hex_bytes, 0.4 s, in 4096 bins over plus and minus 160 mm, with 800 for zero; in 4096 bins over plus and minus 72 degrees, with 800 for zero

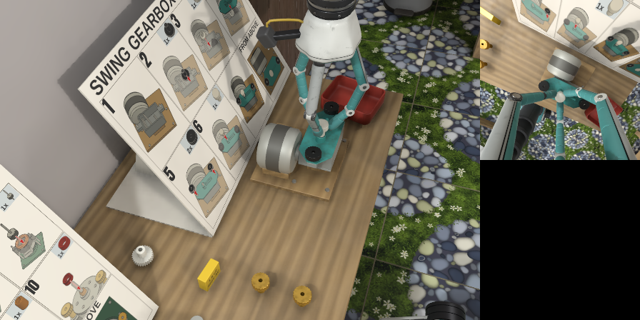R 92 541 548, 0 100 0, 43 -1 90, 15, tips 0 -13 198, 13 7 200, -12 7 199. Camera 648, -5 75 66, 100 6 0

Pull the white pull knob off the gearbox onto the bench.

7FD80578D8037FF7E7C2F8008277F17B67DB7C98417DD7CD
